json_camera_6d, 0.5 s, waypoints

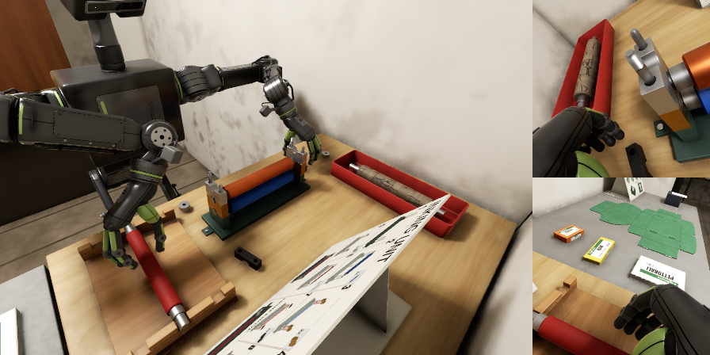R -229 144 493, 25 92 30, -72 39 -58, 38, tips 15 22 124, 21 73 125, 4 75 125, -13 75 122, -27 77 109. L 107 -70 861, -4 80 60, -88 -31 36, 75, tips 15 -2 125, 21 -91 125, 4 -91 126, -13 -92 122, -27 -90 109. Base. Camera 1321, 3 -80 -60
{"right": {"position": [-0.229, 0.144, 0.493], "rotation": [0.650, 0.072, -0.757, -0.717, 0.388, -0.579], "gripper": 0.038, "thumb": [0.015, 0.022, 0.124], "index": [0.021, 0.073, 0.125], "middle": [0.004, 0.075, 0.125], "ring": [-0.013, 0.075, 0.122], "little": [-0.027, 0.077, 0.109]}, "left": {"position": [0.107, -0.070, 0.861], "rotation": [-0.478, 0.517, -0.710, -0.878, -0.314, 0.363], "gripper": 0.075, "thumb": [0.015, -0.002, 0.125], "index": [0.021, -0.091, 0.125], "middle": [0.004, -0.091, 0.126], "ring": [-0.013, -0.092, 0.122], "little": [-0.027, -0.090, 0.109]}, "base": [0.000, 0.000, 0.000]}

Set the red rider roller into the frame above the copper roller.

{"right": {"position": [-0.229, 0.152, 0.498], "rotation": [0.606, 0.082, -0.792, -0.756, 0.372, -0.540], "gripper": 0.040, "thumb": [0.015, 0.019, 0.124], "index": [0.021, 0.075, 0.125], "middle": [0.004, 0.074, 0.125], "ring": [-0.013, 0.075, 0.122], "little": [-0.027, 0.077, 0.109]}, "left": {"position": [0.107, -0.070, 0.860], "rotation": [-0.478, 0.516, -0.710, -0.878, -0.313, 0.363], "gripper": 0.075, "thumb": [0.015, -0.001, 0.125], "index": [0.021, -0.091, 0.125], "middle": [0.004, -0.092, 0.126], "ring": [-0.013, -0.092, 0.122], "little": [-0.027, -0.093, 0.108]}, "base": [0.000, 0.000, 0.000]}
